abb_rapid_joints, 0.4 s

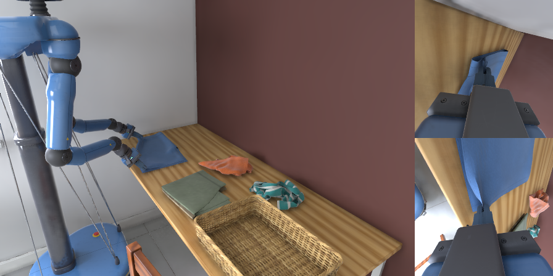R joints -36 -24 107 -27 -53 -44, 375 -101 34, 62 0 -78, 78 2 62, 3. L joints 29 -12 89 46 -34 35, 489 344 31, 82 1 -57, 57 6 82, 4. Torso joints 747. Base. Camera 18 -1488 805, 44 81 -39, 88 -48 0
T_ROB_R: MoveAbsJ [-36.2,-24.5,107.3,-27.0,-53.4,-44.5], vmax, fine, tool0;
T_ROB_R: g_MoveTo 2.8;
T_ROB_L: MoveAbsJ [29.3,-12.2,88.7,45.5,-33.7,35.4], vmax, fine, tool0;
T_ROB_L: g_MoveTo 4.2;
Set_torso [747.4];
Set_base [0.0,0.0,0.0];

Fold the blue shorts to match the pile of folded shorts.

T_ROB_R: MoveAbsJ [-37.3,-25.2,106.8,-29.5,-51.9,-40.7], vmax, fine, tool0;
T_ROB_R: g_MoveTo 5.2;
T_ROB_L: MoveAbsJ [29.3,-12.1,88.8,45.4,-33.9,35.7], vmax, fine, tool0;
T_ROB_L: g_MoveTo 1.3;
